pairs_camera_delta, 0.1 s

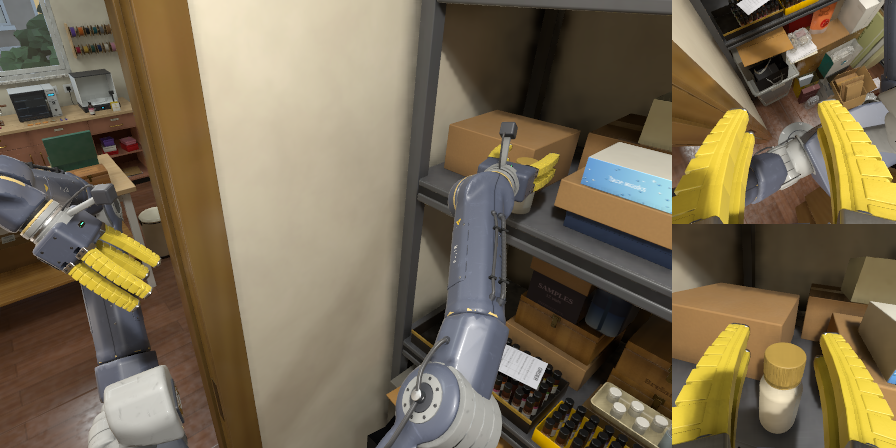R 392 -133 866, 64 -39 66, 77 32 -55, 71. L -304 94 682, 67 59 45, 22 42 -88, 69. Camera 2038, -1 -86 -51

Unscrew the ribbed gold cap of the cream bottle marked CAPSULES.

R: position x=+0 y=+12 z=+7 rotation rx=+0.0 ry=-0.4 rz=-0.3 grip=-1 | L: rotation rx=+0.1 ry=+0.0 rz=+0.1 grip=-1
